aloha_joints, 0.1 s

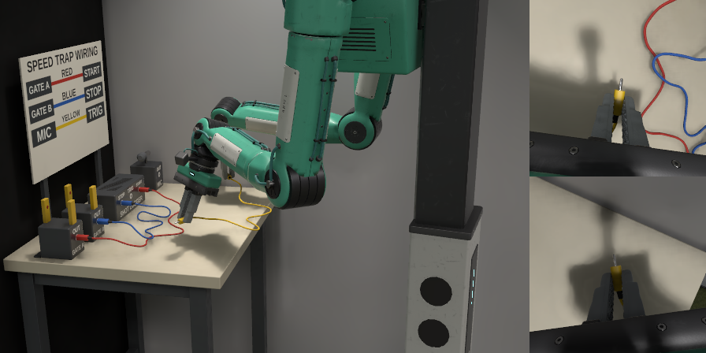R joints 8 2 -4 88 -17 -87 48, 555 -307 68, 17 -32 -93, -72 -69 11, 11. L joints 6 -1 -37 91 -18 -93 107, 483 65 69, 26 26 -93, 93 -34 16, 11. Torso joints 929. Base. Camera -342 1430 633, 39 -87 -28, -91 -41 -1
[0.111, -0.012, -0.640, 1.585, -0.314, -1.621, 1.864, 0.10, 0.146, 0.034, -0.065, 1.528, -0.293, -1.514, 0.840, 0.10, 0.929, 0.000, 0.000, 0.000]

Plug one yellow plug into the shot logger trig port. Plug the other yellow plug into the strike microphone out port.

[0.173, -0.002, -0.691, 1.531, -0.252, -1.490, 1.729, 0.00, 0.200, 0.081, -0.116, 1.466, -0.232, -1.477, 0.683, 0.00, 0.929, 0.000, 0.000, 0.000]
